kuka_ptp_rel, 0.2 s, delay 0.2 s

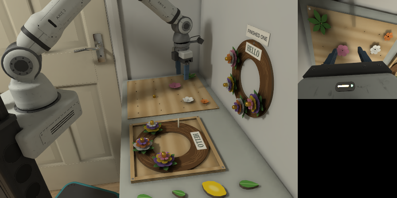R joints 48 46 86 0 47 2, 468 -459 74, 0 0 -100, -77 -64 0, 66. Torso joints 526. Base. Camera -473 -663 499, 81 33 -50, 33 -94 -8

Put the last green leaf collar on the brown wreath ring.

PTP_REL {A1 -2.10, A2 5.65, A3 -9.74, A4 0.40, A5 4.10, A6 0.23}
